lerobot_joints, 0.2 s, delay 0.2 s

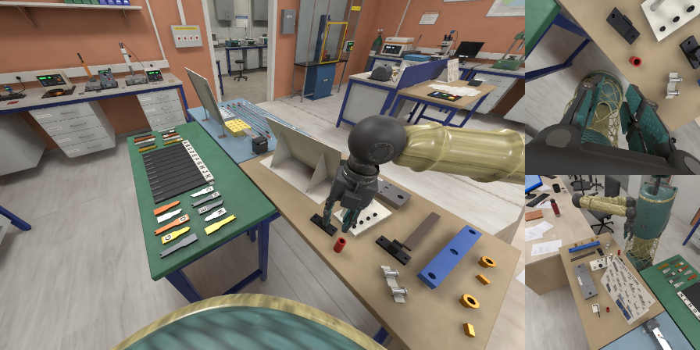R joints 109 44 93 137 111 90 -81, 454 -71 225, 0 1 -100, -10 -100 -1, 36. Torso joints 606. Base. Camera 130 27 613, 72 24 -65, 32 -95 0
{"j1.pos": 109.0, "j2.pos": 43.7, "j3.pos": 92.8, "j4.pos": 136.6, "j5.pos": 111.1, "j6.pos": 90.1, "j7.pos": -81.1, "grip.pos": 32, "t1.pos": 605.8, "forward.pos": 0.0, "left.pos": 0.0, "turn_left.pos": 0.0}

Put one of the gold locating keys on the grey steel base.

{"j1.pos": 105.9, "j2.pos": 57.2, "j3.pos": 89.2, "j4.pos": 136.8, "j5.pos": 105.3, "j6.pos": 92.2, "j7.pos": -93.4, "grip.pos": 32, "t1.pos": 606.5, "forward.pos": 0.1, "left.pos": 0.0, "turn_left.pos": 0.0}
